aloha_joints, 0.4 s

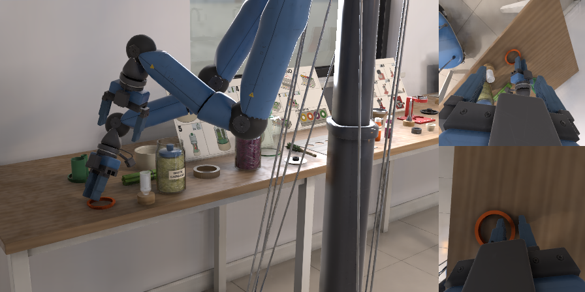R joints -9 25 48 25 -52 -52, 623 -54 23, 32 38 -87, 76 -65 -1, 27. L joints -20 10 116 1 -106 92, 509 56 256, 32 -13 -94, 89 -28 35, 94. Torso joints 815. Base. Camera 232 1425 597, 1 -96 -27, -100 -1 0
[-0.346, 0.179, 2.017, 0.019, -1.843, 1.612, 1.00, -0.160, 0.433, 0.840, 0.428, -0.913, -0.909, 0.29, 0.815, 0.000, 0.000, 0.000]

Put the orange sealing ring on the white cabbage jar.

[-0.347, 0.179, 2.017, 0.019, -1.843, 1.613, 1.00, -0.164, 0.431, 0.842, 0.417, -0.912, -0.902, 0.00, 0.815, 0.000, 0.000, 0.000]
